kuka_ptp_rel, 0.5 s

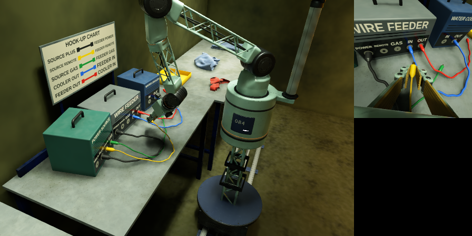R joints 47 58 142 51 -52 22, 250 -534 107, -27 -60 -75, -92 39 2, 20. Torso joints 333. Base. Camera 1498 154 1006, -78 -32 -53, -41 91 4

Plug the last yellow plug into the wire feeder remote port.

PTP_REL {A1 3.80, A2 0.33, A3 -5.66, A4 -15.94, A5 -0.30, A6 -11.60}
GRIP(0.0)
